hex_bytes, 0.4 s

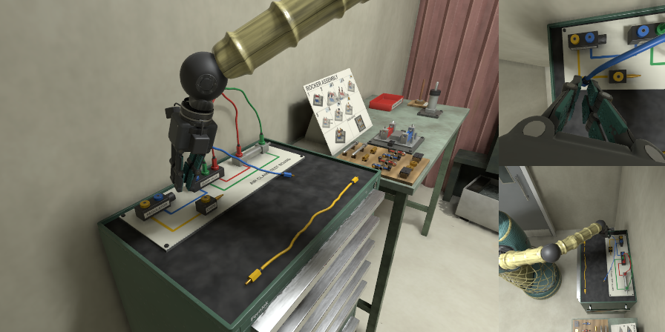R -157 339 595, -31 95 5, 83 24 50, 13. Base. Camera 486, -2 47 88, 100 3 0

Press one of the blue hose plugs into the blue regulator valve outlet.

B1C7629656E1B003DCFFF800800800
